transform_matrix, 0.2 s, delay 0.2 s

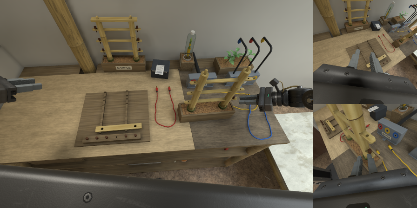R 573 -383 178, 28 76 -59, 94 -34 0, 16. L 424 454 396, 69 -38 -62, -48 -88 0, 31. Base. Head 5 57. Camera 120 6 795, 54 4 -84, 8 -100 0
right matrix: 0.198 0.940 0.276 0.573 0.552 -0.340 0.761 -0.383 0.810 0.002 -0.587 0.178; gripper: 0.016
left matrix: 0.543 -0.477 0.691 0.424 -0.292 -0.879 -0.377 0.454 0.787 0.003 -0.617 0.396; gripper: 0.031
base: 0.000 0.000 0.000
head: 0.081 0.999

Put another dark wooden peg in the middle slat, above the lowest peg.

right matrix: 0.196 0.941 0.276 0.540 0.551 -0.338 0.763 -0.389 0.811 0.002 -0.585 0.184
